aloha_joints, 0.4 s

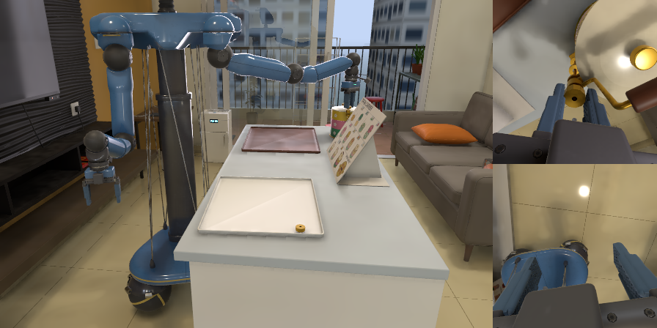R joints 9 4 111 0 -112 -9, 452 -272 787, 5 0 -100, 0 -100 0, 94. L joints 97 70 37 0 -106 113, 5 879 1008, 0 0 -100, -49 87 0, 27. Torso joints 607. Base. Camera 1753 32 1361, -93 16 -34, 18 98 -1
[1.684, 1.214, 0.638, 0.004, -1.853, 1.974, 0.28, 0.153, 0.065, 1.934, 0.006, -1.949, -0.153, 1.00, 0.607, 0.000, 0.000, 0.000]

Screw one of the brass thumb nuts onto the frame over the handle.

[1.684, 1.219, 0.626, 0.002, -1.848, 1.496, 0.00, 0.153, 0.065, 1.934, 0.006, -1.949, -0.152, 1.00, 0.607, 0.000, 0.000, 0.000]
